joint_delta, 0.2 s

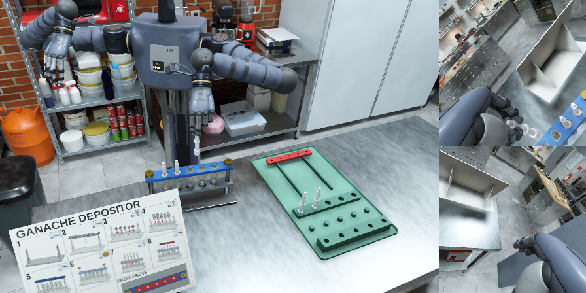R joints 87 73 -43 137 -92 104 -120, 379 -271 402, 0 0 -100, 100 0 0, 96, tips 15 -12 123, 21 106 124, 4 106 125, -13 107 122, -28 104 102. L joints 82 56 -64 124 59 -97 69, 510 228 322, 4 0 -100, -98 -18 -4, 4, tips 15 -37 124, 24 -54 126, 7 -57 125, -10 -42 56, -22 -42 51. Torso joints 828. Base. Camera 1350 443 914, -79 -13 -60, -18 98 2

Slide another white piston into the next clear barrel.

R500498499502499500503500t500500500 L473463468503452508537496t502487495i498507497m500507497r500500501l501500500 T501 B500500500
